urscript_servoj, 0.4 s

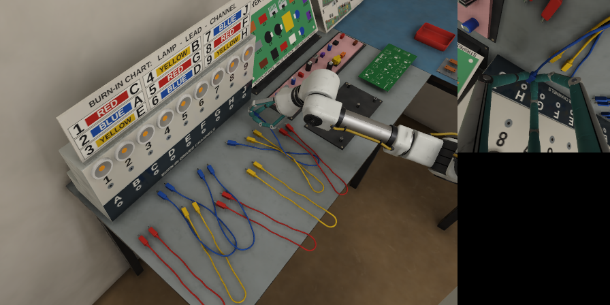R joints 7 42 -10 106 31 -64 -71, 634 -428 64, 64 1 -77, -1 100 1, 7, tips 0 -15 199, 5 5 197, -6 5 198. Torso joints 452. Base. Camera 266 264 957, 32 -48 -82, -82 -57 1
servoj([0.1302, 0.7347, -0.1791, 1.8457, 0.5489, -1.1181, -1.2343])
rq_move(245)
set_thumb([0.000, -0.015, 0.199])
set_index([0.005, 0.005, 0.197])
set_middle([-0.006, 0.005, 0.198])
set_torso([0.452])
set_base([0.000, 0.000, 0.0000])

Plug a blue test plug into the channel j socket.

servoj([0.2656, 0.7230, -0.2152, 1.6525, 0.5441, -1.1142, -1.2253])
rq_move(241)
set_thumb([0.000, 0.008, 0.190])
set_index([0.000, -0.013, 0.192])
set_middle([0.003, -0.012, 0.191])
set_base([0.000, 0.000, -0.0002])
